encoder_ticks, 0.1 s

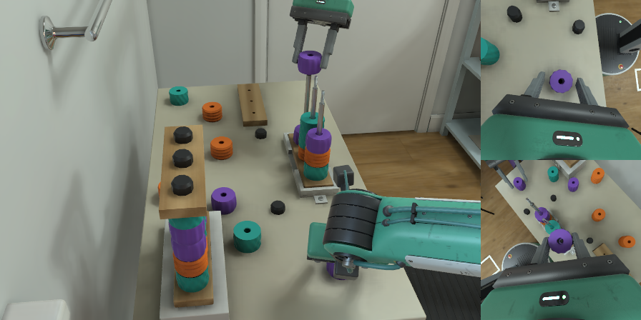R joints 107 34 -100 113 -85 53 14, 546 4 215, 21 49 -85, 92 -39 0, 46. L joints 101 71 -121 103 123 -60 98, 511 352 30, -8 -52 -85, -99 15 0, 64. Torso joints 527. Base. Camera 645 881 616, 4 -80 -59, -100 -4 -2
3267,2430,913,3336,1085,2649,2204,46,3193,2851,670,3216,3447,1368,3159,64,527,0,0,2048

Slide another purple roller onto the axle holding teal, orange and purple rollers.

3256,2430,905,3340,1068,2639,2211,36,3184,2849,669,3216,3445,1378,3157,64,527,0,0,2048
